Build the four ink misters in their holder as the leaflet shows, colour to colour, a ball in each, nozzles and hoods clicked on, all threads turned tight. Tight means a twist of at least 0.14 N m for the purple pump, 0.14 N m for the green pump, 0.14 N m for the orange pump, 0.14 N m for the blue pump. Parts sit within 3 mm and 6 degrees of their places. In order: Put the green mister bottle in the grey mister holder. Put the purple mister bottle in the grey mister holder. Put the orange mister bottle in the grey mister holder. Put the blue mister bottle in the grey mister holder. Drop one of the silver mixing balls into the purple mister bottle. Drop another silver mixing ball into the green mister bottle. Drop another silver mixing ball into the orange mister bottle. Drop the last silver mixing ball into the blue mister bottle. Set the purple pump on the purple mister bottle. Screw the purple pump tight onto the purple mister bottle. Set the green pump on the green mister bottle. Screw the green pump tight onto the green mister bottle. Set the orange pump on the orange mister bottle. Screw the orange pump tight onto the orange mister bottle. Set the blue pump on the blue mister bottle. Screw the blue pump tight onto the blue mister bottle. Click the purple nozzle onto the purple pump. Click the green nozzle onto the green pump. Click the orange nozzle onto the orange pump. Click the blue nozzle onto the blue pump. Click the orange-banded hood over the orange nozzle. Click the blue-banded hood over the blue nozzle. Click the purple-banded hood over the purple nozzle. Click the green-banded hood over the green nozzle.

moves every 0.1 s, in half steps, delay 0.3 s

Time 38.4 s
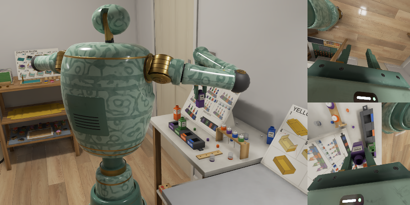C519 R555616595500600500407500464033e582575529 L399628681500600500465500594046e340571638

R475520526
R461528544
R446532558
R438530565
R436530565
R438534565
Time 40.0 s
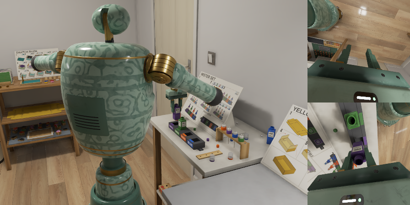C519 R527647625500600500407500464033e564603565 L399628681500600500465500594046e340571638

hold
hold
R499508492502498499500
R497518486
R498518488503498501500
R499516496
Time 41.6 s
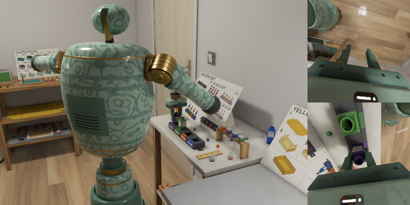C519 R527657623499600502407500463033e561610560 L399628681500600500465500594046e340571638

hold
hold
hold
R499488498
R499466498
R501448497
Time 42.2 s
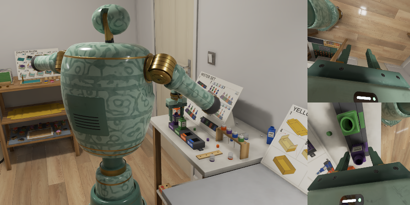C519 R527657623499600502407500463056e561610560 L399628681500600500465500594046e340571638

R499436498
R500442506498498501500
R502456523497494499500
R505472545497490499500e487488541
R508478569500486500500
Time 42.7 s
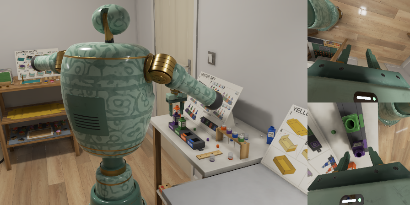C519 R527646623499600502407500463056e566602564 L399628681500600500465500594046e340571638

R510486586500482500500
R510492594500480500500
R510498592499482498500
R509504584501484497500e443498559
R507510568502486499500e447502547
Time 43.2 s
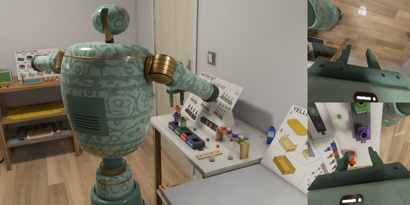C519 R529640640499600500412499452056e559599578 L399628681500600500465500594046e340571638

R505516545502490499500
R502512525501494497500
R502506510
hold
hold
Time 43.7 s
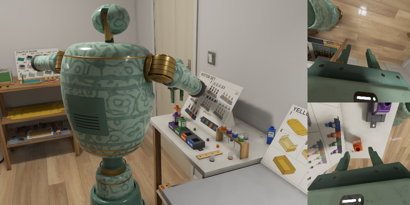C519 R531642658500600499419499441056e547598590 L399628681500600500465500594046e340571638

hold
hold
R501518496
R499536492501502502500
R500540494
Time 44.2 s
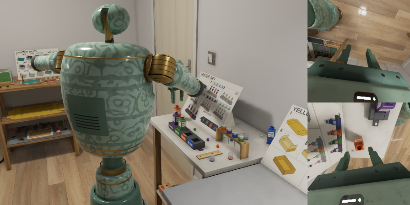C519 R531643658501600500419500441056e547599590 L399628681500600500465500594046e340571638

R501534497
R499532498
R499534498
R500534500
R500532500
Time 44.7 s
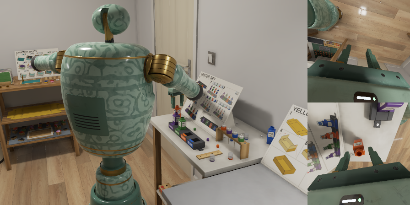C519 R531652657500600500419499441056e546603587 L399628681500600500465500594046e340571638

R500522500
R500512500
hold
hold
hold
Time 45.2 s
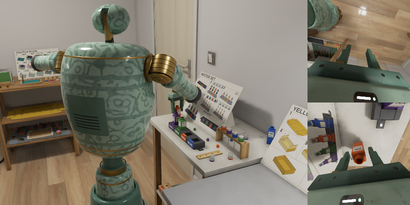C519 R531659658500600500419500441056e544605587 L399628681500600500465500594046e340571638

hold
hold
R499498498
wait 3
R499498498500500500460
R499498498500500500460
R500500500500500500464
R500500500
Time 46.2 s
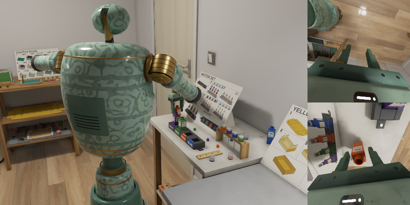C519 R531659657500600500419500441051e544605587 L399628681500600500465500594046e340571638

R500492500
R499476498
R502450493502502499500
R503422484500504500500
R505408466500506500500
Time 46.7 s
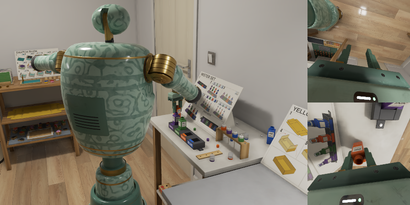C519 R531656657500600500419500442032e544605587 L399628681500600500465500594046e340571638

R509404448500508500500
R512412432498508501500
R513420419496508501500
R514432408496508501500
R514442402496508501500
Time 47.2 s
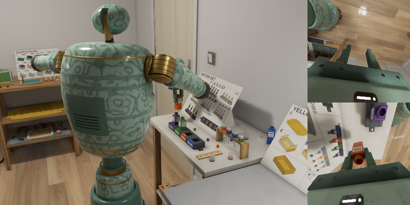C519 R533632645500600502415501447032e558597581 L399628681500600500465500594046e340571638

R513454395496508501500e560458430
R516466390496508501500e552468420
R517482388498508501500e546474409
R517500388498508501500e537482402
R516524392498508501500e526496395
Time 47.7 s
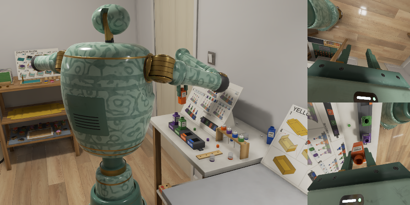C519 R537620618500600501412501453032e575585563 L399628681500600500465500594046e340571638

R516550403496510501500e515508393
R513574419496510501500
R509590443498508501500
R506588464500506500500
R504572482501506497500
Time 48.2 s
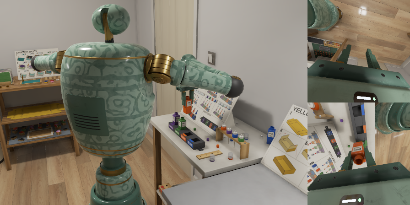C519 R540632593500600500408500461032e580585536 L399628681500600500465500594046e340571638

R502550493
R499530498500502500500
R500512500
R500502500
hold
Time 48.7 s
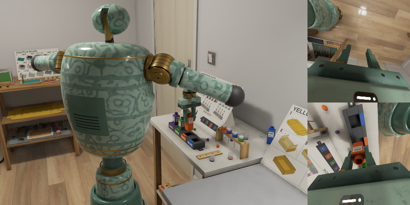C519 R541646589500600500407500464032e578590528 L399628681500600500465500594046e340571638

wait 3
R497508492
R495516487
R496518489503500501500
R498516494
R499518498500500500500
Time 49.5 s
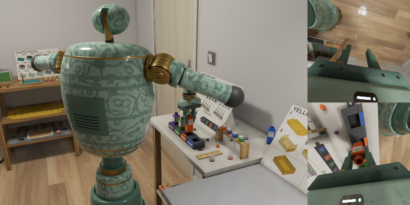C519 R540648589500600500407500464032e577591527 L399628681500600500465500594046e340571638

R500522500
R500524500
R500520500
R499514498
R499508498
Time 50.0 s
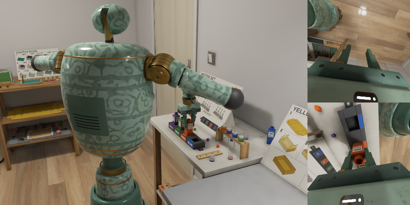C519 R540654588500600500407500464032e576593526 L399628681500600500465500594046e340571638

R500504500
hold
hold
R499500498500500500523
hold
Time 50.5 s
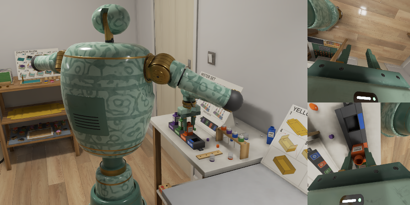C519 R540656588500600500407500464032e576594525 L399628681500600500465500594046e340571638

hold
hold
R500496500
R500478500
R500456500
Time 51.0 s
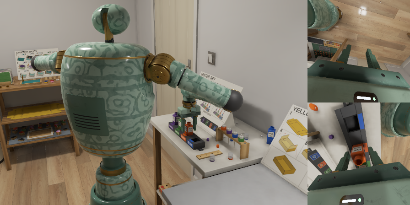C519 R540656588500600500407500464055e576594525 L399628681500600500465500594046e340571638

R499442498
R503440497
R518448498496494499500
R540456494492488496500
R566458489492486496500
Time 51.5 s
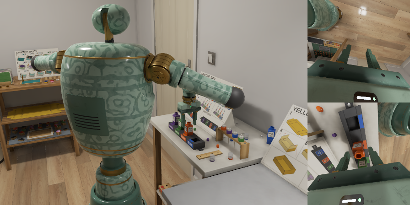C519 R540645587500600501407500464055e578588526 L399628681500600500465500594046e340571638

R588456483492484496500
R601454479492482496500
R604456477494482496500
R604460477494482496500
R606462475494482496500
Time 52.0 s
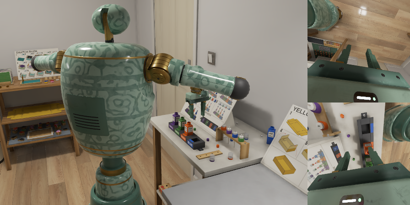C519 R556635585503600495412500453055e581575519 L399628681500600500465500594046e340571638

R606466475497482497500
R609468473497482497500
R609474473496482495500
R610484475496482495500
R613496478495482493500
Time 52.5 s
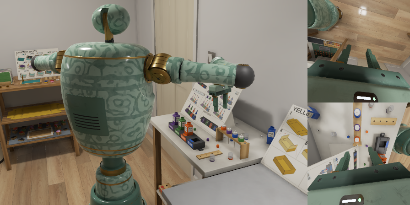C519 R585624578506599491421500439055e580562511 L399628681500600500465500594046e340571638

R613510483495480491500
R609526489492478488500
R606542494491478486500
R601556498490478484500
R596564500490478484500
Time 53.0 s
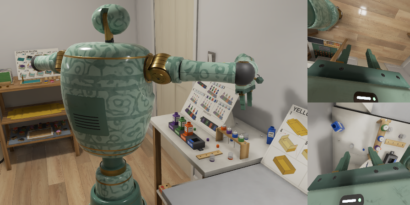C519 R617624572513598488434500425055e581565513 L399628681500600500465500594046e340571638

R579560501492480484500
R561552504493484486500
R539536503496488489500
R520520503497494492500
hold
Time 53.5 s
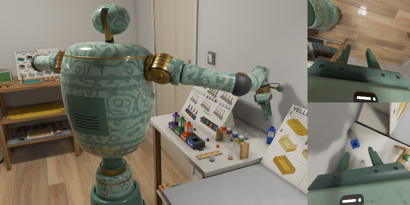C519 R641639571526595484449499414055e581579524 L399628681500600500465500594046e340571638

R501502502
hold
R500500500
hold
hold
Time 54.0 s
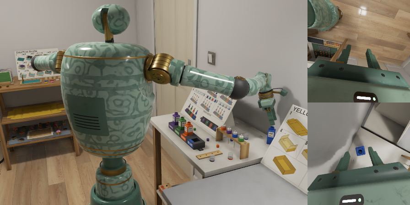C519 R643641571530594483451500413055e581581526 L399628681500600500465500594046e340571638

R499518498502498499500
R500534494502496499500
R500540494500496500500
R499536498
R498536501
R498534501
R500534500
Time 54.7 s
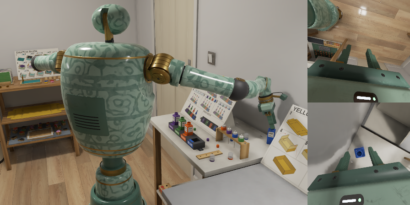C519 R643648570530594484454500411055e580583526 L399628681500600500465500594046e340571638

R500534500
R500526500
R499514498
hold
hold
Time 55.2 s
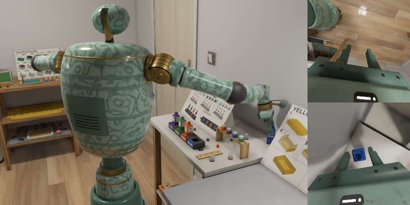C519 R643657571530594484454500411055e579588529 L399628681500600500465500594046e340571638

hold
R500498500500500500460
R500498500500500500460
R500500500500500500462
hold
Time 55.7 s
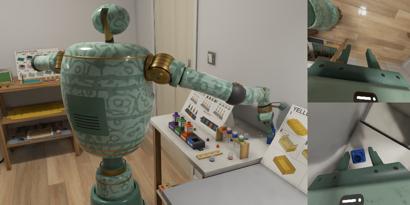C519 R643659570530594484454500411033e579588529 L399628681500600500465500594046e340571638

R500492500
R500476500
R493456498500504500500
R479438495500510500500
R463426492500516500500
R445416490501518502500
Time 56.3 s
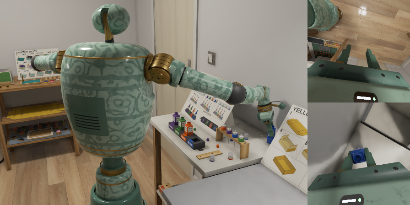C519 R643655571530594484453500412033e579586527 L399628681500600500465500594046e340571638

R428416490501520502500
R415424488499522503500
R405436490499522503500
R399448492499522503500
R395462493499520503500
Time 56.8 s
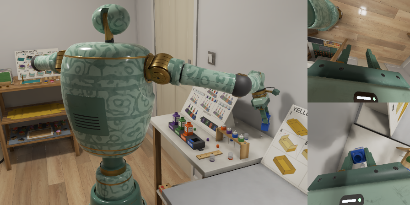C519 R627633569528594480439501421033e581571516 L399628681500600500465500594046e340571638

R390476495499520503500
R388488496499520503500
R385498499499520503500
R386510501499520503500
R386522503499522503500
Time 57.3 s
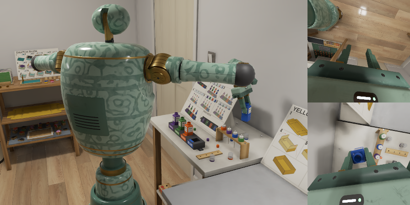C519 R602625568524594475426501432033e580562510 L399628681500600500465500594046e340571638

R389532504499522503500
R393544504501520502500
R400554506501520502500
R403562507501520502500
R416560509501518502500
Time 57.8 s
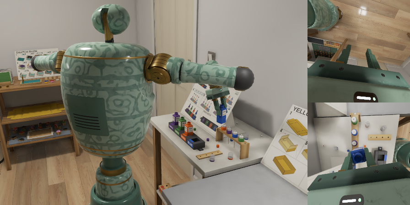C519 R573629569519594471415501447033e581572516 L399628681500600500465500594046e340571638

R432554507501516502500
R450540503501512502500
R470524500501508502500
R485510501
hold
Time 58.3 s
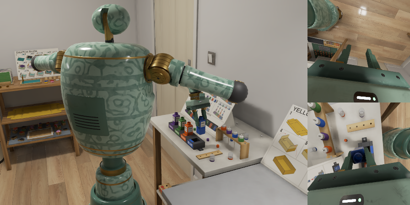C519 R551645571514594468408501462033e579588526 L399628681500600500465500594046e340571638

hold
hold
R499500498
hold
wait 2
R499506492500502500500
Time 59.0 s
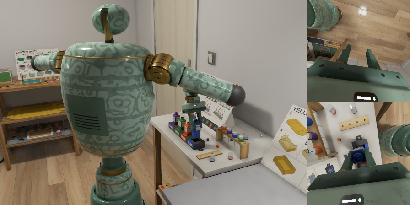C519 R548647571512594468407500464033e578589527 L399628681500600500465500594046e340571638

R496514484
R496516489
R499516496
R500518500
R500522500
R499522498
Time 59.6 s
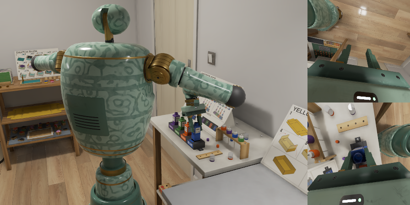C519 R547650569512594468406500465033e578590525 L399628681500600500465500594046e340571638

R499520498
R499516498
R499510498
hold
hold
